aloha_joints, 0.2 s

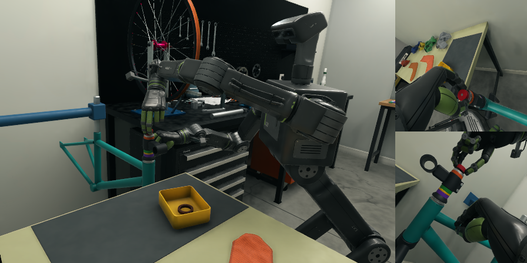R joints 13 31 -28 117 -164 29 -160, 526 -94 17, 62 36 -69, 61 33 72, 0, tips 14 41 124, 21 51 126, 4 50 125, -12 51 122, -28 53 109. L joints 110 -13 -108 48 96 -116 140, 526 -6 146, 1 0 -100, -6 -100 0, 20, tips 15 -29 124, 24 -64 125, 6 -65 125, -10 -41 64, -21 -39 58. Torso joints 348. Base. Camera 414 896 414, -6 -96 -28, -100 4 6
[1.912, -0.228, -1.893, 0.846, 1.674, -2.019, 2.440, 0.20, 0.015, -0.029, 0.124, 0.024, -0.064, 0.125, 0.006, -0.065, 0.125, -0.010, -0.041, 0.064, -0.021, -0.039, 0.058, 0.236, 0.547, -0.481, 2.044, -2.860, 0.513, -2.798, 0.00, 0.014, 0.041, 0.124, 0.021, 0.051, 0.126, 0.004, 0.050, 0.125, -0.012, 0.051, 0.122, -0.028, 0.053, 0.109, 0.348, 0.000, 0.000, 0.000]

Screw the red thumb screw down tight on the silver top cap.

[1.914, -0.225, -1.892, 0.856, 1.671, -2.015, 2.433, 0.05, 0.017, -0.048, 0.118, 0.022, -0.054, 0.122, 0.006, -0.053, 0.121, -0.010, -0.041, 0.061, -0.020, -0.040, 0.055, 0.235, 0.547, -0.481, 2.045, -2.860, 0.513, -2.798, 0.00, 0.015, 0.044, 0.123, 0.021, 0.048, 0.125, 0.004, 0.049, 0.125, -0.012, 0.051, 0.122, -0.028, 0.054, 0.109, 0.348, 0.000, 0.000, 0.000]
